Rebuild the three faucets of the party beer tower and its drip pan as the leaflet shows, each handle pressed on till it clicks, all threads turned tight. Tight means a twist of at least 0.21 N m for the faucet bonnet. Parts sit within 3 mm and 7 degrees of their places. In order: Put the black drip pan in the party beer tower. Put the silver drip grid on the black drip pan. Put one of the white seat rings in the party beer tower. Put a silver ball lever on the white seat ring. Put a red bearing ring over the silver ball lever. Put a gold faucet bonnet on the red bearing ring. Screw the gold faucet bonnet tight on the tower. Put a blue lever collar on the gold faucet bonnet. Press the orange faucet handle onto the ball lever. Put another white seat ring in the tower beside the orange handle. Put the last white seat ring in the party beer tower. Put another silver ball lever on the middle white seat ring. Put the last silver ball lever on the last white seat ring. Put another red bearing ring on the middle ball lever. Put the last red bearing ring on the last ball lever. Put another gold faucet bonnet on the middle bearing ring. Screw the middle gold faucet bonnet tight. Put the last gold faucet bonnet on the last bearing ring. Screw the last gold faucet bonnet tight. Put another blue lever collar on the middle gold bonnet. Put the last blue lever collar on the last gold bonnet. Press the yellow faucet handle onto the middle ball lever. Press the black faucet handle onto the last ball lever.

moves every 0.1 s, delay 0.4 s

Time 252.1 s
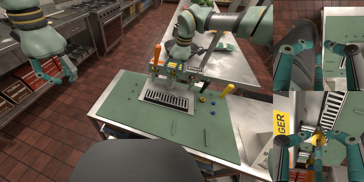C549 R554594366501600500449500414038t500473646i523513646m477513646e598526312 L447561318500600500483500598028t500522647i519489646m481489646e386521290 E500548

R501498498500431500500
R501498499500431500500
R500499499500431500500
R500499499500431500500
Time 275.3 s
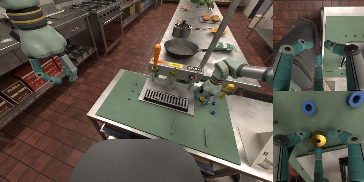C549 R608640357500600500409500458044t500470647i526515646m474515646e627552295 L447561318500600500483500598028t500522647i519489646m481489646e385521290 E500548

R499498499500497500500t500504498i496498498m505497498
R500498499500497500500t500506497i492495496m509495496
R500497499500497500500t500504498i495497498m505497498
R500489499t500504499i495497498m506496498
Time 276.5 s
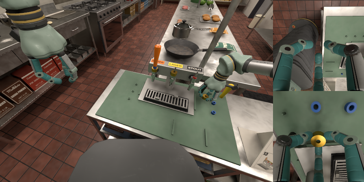C549 R609630356500600500422500437028t500477646i519511645m481511646e629546292 L447561318500600500483500598028t500522647i519489646m481489646e385521290 E500548

R500441487499433500500
R495440490499433499500e498478492
R490440492500432499500m511494495
R483442496500433500500
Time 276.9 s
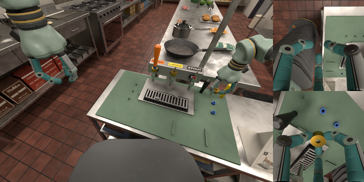C549 R613610351500600500487500401028t500477646i519510645m481511646e633536284 L447561318500600500483500598028t500522647i519489646m481489646e385521290 E500548

R477444499500433500500
R470449503499433500500
R463454507500433500500
R456463511500433500500
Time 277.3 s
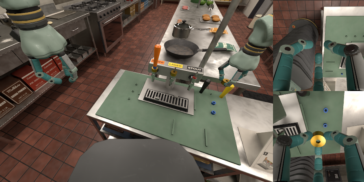C549 R612591347500600500561500421028t500477646i518510645m481511645e633528280 L447561318500600500483500598028t500522647i519489646m481489646e385521290 E500548

R451473515500433500500
R449488518500433499500
R450504519500433500500
R459521516500436500500
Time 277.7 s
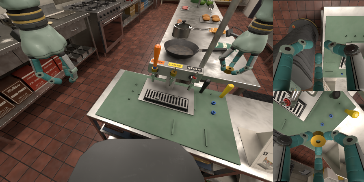C549 R603573348500600500599500488028t500477646i519510645m481511645e627518282 L447561318500600500483500598028t500522647i519489646m481489646e385521291 E500548

R471531512500443501500
R484532506500461500500
R493525501
R498514499
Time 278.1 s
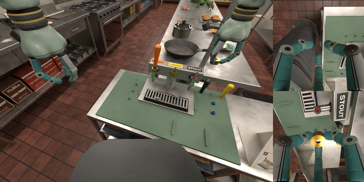C549 R586567354501600500578500563028t500477646i519510645m481511645e617512291 L447561318500600500483500598028t500522647i519489646m481489646e386521290 E500548

R500505498501499501500
hold
hold
hold
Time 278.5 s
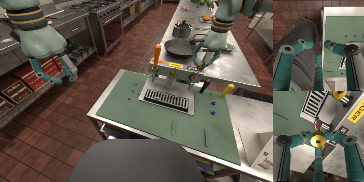C549 R578578358501600500536500593028t500477646i519510645m481511645e614516296 L447561318500600500483500598028t500522647i519489646m481489646e385521290 E500548

R500501499
R500505499
R500510499
R500514499
R500516499
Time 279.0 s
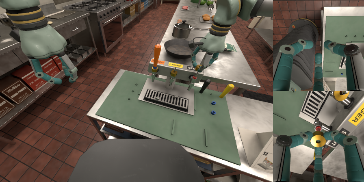C549 R578579358500600500535500594028t500477646i519510645m481511645e614517296 L447561318500600500483500598028t500522647i519489646m481489646e385521290 E500548

R500517499
R500517499
R500516499
R500515499
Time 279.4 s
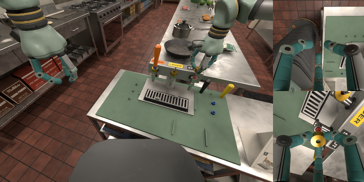C549 R578583358500600500535500594028t500477646i519510645m481511645e615519297 L447561318500600500483500598028t500522647i519489646m481489646e385521290 E500548

R500513499t500508497i490493495
R500509499
R500506498
hold
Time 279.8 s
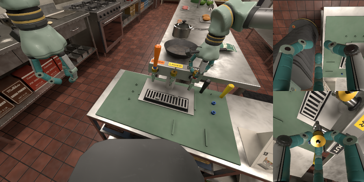C549 R578589358500600500535500594028t500477646i519510645m481511645e616522298 L447561318500600500483500598028t500522647i519489646m481489646e385521290 E500548

hold
Rt500507498i491495496m508494496
Rt500505498i493496497m506495497
hold
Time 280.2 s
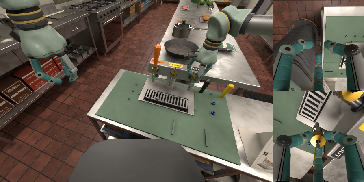C549 R579593358500600500535500594028t500477646i519510645m481511645e616524298 L447561318500600500483500598028t500522647i519489646m481489646e385521290 E500548

R499499499500504500500
R499499499500524500500i494496497
R499499499500547500500
R499499499500564500500t500506498i493496497m508494497
R499499498500570500500t500507497i492495496m509493495
R499499498500571500500t500508497i490495496m511492495e497502504
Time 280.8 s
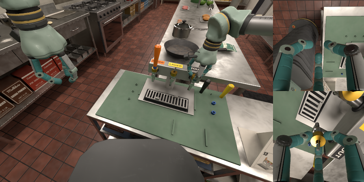C549 R579593358500600500537500593028t500477646i519510645m481511646e616524298 L447561318500600500483500598028t500522647i519489646m481489646e385521290 E500548

R499499498500572500500i489494495m511491494
R499499499500572500500
R499499499500572500500
R499499499500572500500
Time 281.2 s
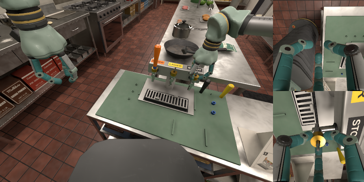C549 R578594358500600500589500546028t500478646i519510645m481512646e616526299 L447561318500600500483500598028t500522647i519489646m481489646e385521290 E500548

R499499499500572500500i489495495
R499499499500572500500
R498499499500572500500
R498499499500572500500
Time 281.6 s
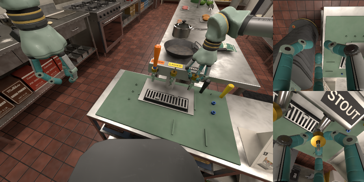C549 R579594358500600500593500463028t500478645i519510645m481512645e616526299 L447561318500600500483500598028t500522647i519489646m481489646e385521290 E500548

R498499499500572500500
R499499499500572500500
R499499499500572500500i488495495m509490495
R499499500500572500500
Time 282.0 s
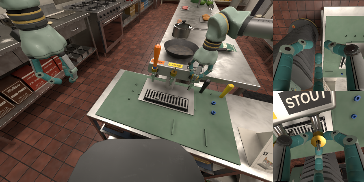C549 R579594358500600499534499406028t500478645i519510645m481512645e617528299 L447561318500600500483500598028t500522647i519489646m481489646e385521290 E500548

R499499500500572500500
R499499500500572500500e499506503
R499499500500572500500
R499499500500572500500
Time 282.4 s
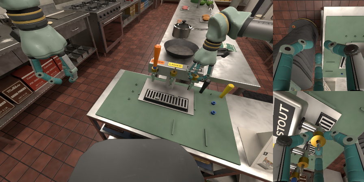C549 R579594358499600499451499413028t500478646i519510645m482511645e618531299 L447561318500600500483500598028t500522647i519489646m481489646e385521290 E500548

R499499500500572500500
R500499500500572500500
R500499500500572500500
R500499499500572500500
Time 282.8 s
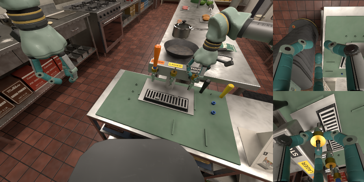C549 R578594358499600500402499479028t500477646i519510645m481511645e619533300 L447561318500600500483500598028t500522647i519489646m481489646e385521291 E500548

R500499499500568500500
R500499499500548500500
R500499499500525500500
Rt500506498i494499497m506494497
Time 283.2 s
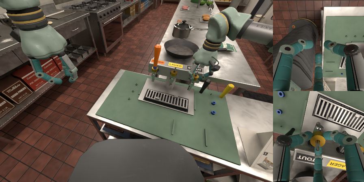C549 R578594358499600500420499560028t500477646i518509645m481510645e619536300 L447561318500600500483500598028t500522647i519489646m481489646e385521290 E500548

hold
hold
hold
hold
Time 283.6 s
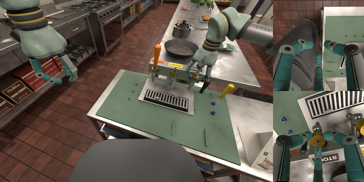C549 R578594358500600500461500592028t500477646i518509645m481510645e620538300 L447561318500600500483500598028t500522647i519489646m481489646e385521290 E500548

hold
hold
R501499499
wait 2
R500500499500502500500t500504499i495498499m505495498
R500500499500500500500t500501499i498499499m502498499
R500499499500481500500t500499500i501500500m499500500
R500499499500457500500t500498500i502501500m498501500
R500499499501438500500e497490500
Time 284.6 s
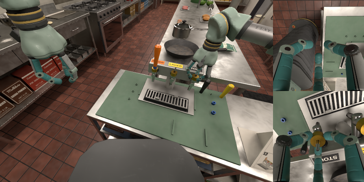C549 R579594358500600500461500592028t500477646i518510645m480510646e620538300 L447561318500600500483500598028t500522647i519489646m481489646e386521290 E500548

R500499498501431500500
R500498498501430500500
R500498498500429500500
R500498499500429500500
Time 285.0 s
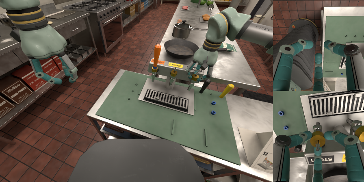C549 R578594358500600500437500578032t500475646i520511645m479511646e620538300 L447561318500600500483500598028t500522647i519489646m481489646e385521290 E500548

R500499499500429500500
R500498499500430500500i501501500m499501500
R500499499500430500500
R500498499500429500500
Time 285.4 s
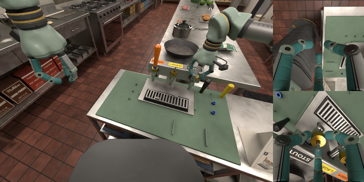C549 R579594358499600500400499505033t500474646i521511645m478511646e619534299 L447561318500600500483500598028t500522647i519489646m481489646e385521290 E500548

R500498499501429500500
R500498499501429500500
R500499499500429500500t500499500
R499499499500429500500
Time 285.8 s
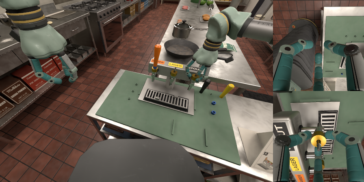C549 R579594358499600499429499430034t500474646i522512645m478512646e619532299 L447561318500600500483500598028t500522647i519489646m481489646e385521290 E500548

R500498499500429500500i501501501m499501501
R499498498501430500500
R500499498500430500500
R500499498500429500500t500499500i501501500
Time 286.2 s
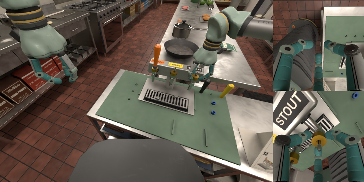C549 R579594358500600499505499400035t500474646i522512645m477512646e618530299 L447561318500600500483500598028t500522647i519489646m481489646e385521290 E500548

R500498499500429500500
R500498499500429500500i501500500
R500498499500429500500
R500499499500430500500
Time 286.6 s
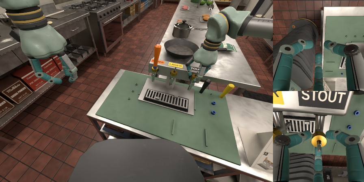C549 R578594358500600499577499437037t500474646i523513646m476513647e617528299 L447561318500600500483500598028t500522647i519489646m481489646e385521290 E500548

R500499499500430500500e496494501
R500498499500430500500
R500498498500429500500
R500499498500429500500
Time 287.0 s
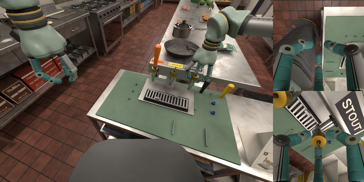C549 R579594358501600500599499516038t500473646i524513646m476513647e617526299 L447561318500600500483500598028t500522647i519489646m481489646e385521290 E500548

R500499498500433500500
R500499499500452500500
hold
hold
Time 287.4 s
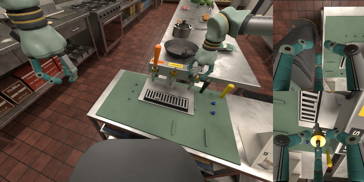C549 R579594358501600500555499584038t500473646i524513646m476513647e616524299 L447561318500600500483500598028t500522647i519489646m481489646e385521290 E500548

hold
hold
R500498499500502500500t500503500i497499500m504498500
R500498499500508500500t500504501m505498500
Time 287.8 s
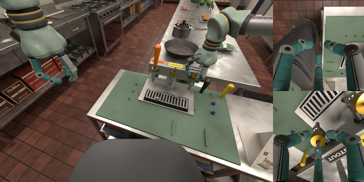C549 R579594358500600501505499600038t500473646i524513646m476513647e616524298 L447561318500600500483500598028t500522647i519489646m481489646e385521290 E500548

R500498499500528500500i496498501
R500499498500550500500t500501500i499500500m502499499
R500499498500567500500t500504498i495497498m506496497
R500499498500574500500t500508496i491495495m510493495
R499499499501575500500t500509496i488493494m513492494
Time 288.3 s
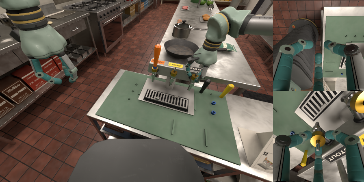C549 R579594358500600500510499599033t500475647i522512646m479512647e616524298 L447561318500600500483500598028t500522647i519489646m481489646e385521290 E500548

R499499499501575500500t500509497
R499498499501575500500t500509497
R499498499500575500500m512492494e498503503
R499498499500576500500i488494495m512491494
